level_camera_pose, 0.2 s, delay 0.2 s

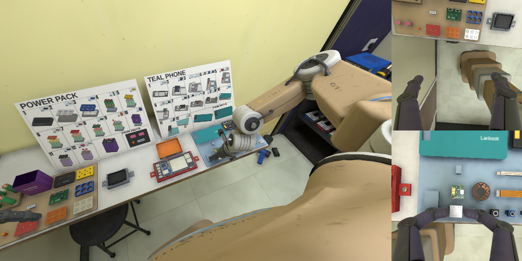R 112 607 358, -13 94 32, 93 0 38, 23, tips 0 -20 130, 0 19 131. L -423 383 35, 0 100 0, 86 0 51, 126, tips 0 75 146, 0 -74 147. Base. Head -30 50. Camera 619, 0 77 64, 100 0 0
R528652339487594532593500538023t500500500i500500500 L394596259500600500586500551126t500500500i500500500 B500500500 E500500

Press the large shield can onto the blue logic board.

R528652339487594532593500538012t500506500i500495500
